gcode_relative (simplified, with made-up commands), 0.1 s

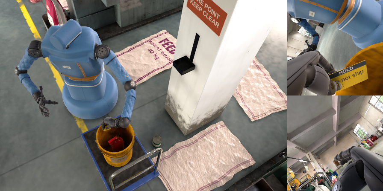R 551 -99 695, 26 97 4, 89 -25 39, 96, tips 17 -13 122, 29 106 123, 6 107 125, -18 107 121. L 633 295 577, 22 -40 -89, 66 73 -17, 0, tips 17 -39 123, 24 -50 125, 6 -50 124, -13 -48 121. Camera 1448 570 2256, -55 0 -83, -4 100 2

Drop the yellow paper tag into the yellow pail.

T2 G91 G1 X-0.2 Y-0.1 Z-15.3
T2 M100 (thumb) -0.9 4.4 2.5
T2 M100 (index) 0.0 -2.1 1.0
